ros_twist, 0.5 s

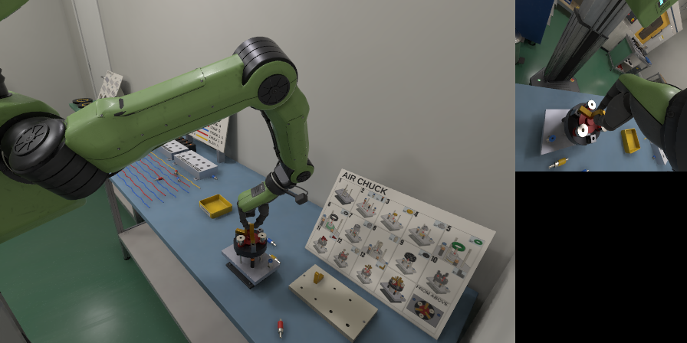R 416 -295 185, 13 13 -98, -65 76 1, 1, tips 15 34 123, 16 56 126, 6 45 63, -10 43 56. Base. Camera -98 -631 678, 75 47 -47, 54 -84 3

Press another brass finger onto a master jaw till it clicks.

twist: {linear: {x: 0.000, y: -0.001, z: -0.008}, angular: {x: 0.00, y: 0.00, z: 0.00}}
gripper: {position: 0.000}
thumb: {thumb_x: 0.000, thumb_y: 0.000, thumb_z: 0.000}
index: {index_x: 0.000, index_y: 0.000, index_z: 0.000}
middle: {middle_x: 0.000, middle_y: 0.000, middle_z: 0.000}
ring: {ring_x: 0.000, ring_y: 0.000, ring_z: 0.000}
cmd_vel: {linear: {x: 0.000, y: 0.000}, angular: {z: 0.000}}
